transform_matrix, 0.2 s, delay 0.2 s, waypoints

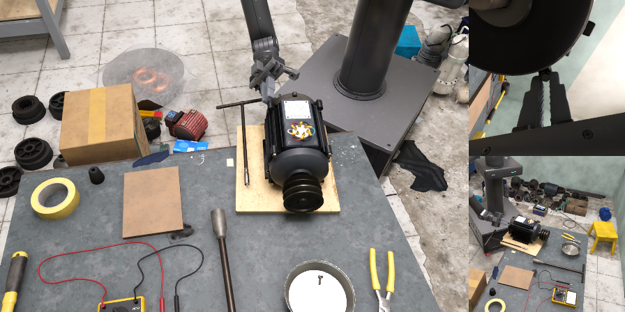R 510 -96 160, 82 57 0, -33 47 82, 9. Camera 1180 293 871, -50 -38 -78, -59 81 -1
matrix: -0.472 -0.327 0.819 0.510 0.673 0.467 0.574 -0.096 -0.570 0.822 0.000 0.160; gripper: 0.009

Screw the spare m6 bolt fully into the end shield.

matrix: -0.560 -0.128 0.818 0.511 0.798 0.183 0.575 -0.097 -0.223 0.975 0.000 0.158; gripper: 0.015
